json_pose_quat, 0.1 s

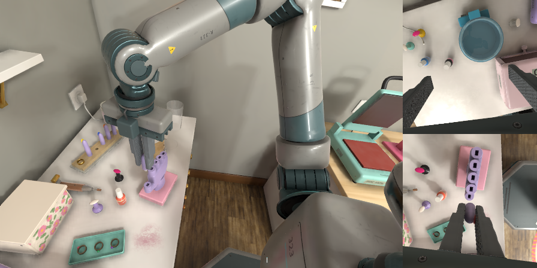R 481 -171 217, 0 0 -100, -99 13 0, 17. L 615 389 269, 0 0 -100, 0 -100 0, 128. Base. Camera 326 99 593, 7 -74 -67, -97 -20 12
{"right": {"position": [0.481, -0.171, 0.217], "rotation": [0.001, 0.659, -0.752, 0.002], "gripper": 0.017}, "left": {"position": [0.615, 0.389, 0.269], "rotation": [0.001, 1.000, 0.000, -0.001], "gripper": 0.128}, "base": [0.000, 0.000, 0.000]}

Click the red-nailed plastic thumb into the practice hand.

{"right": {"position": [0.481, -0.170, 0.208], "rotation": [0.001, 0.660, -0.751, 0.002], "gripper": 0.000}, "left": {"position": [0.614, 0.390, 0.269]}}
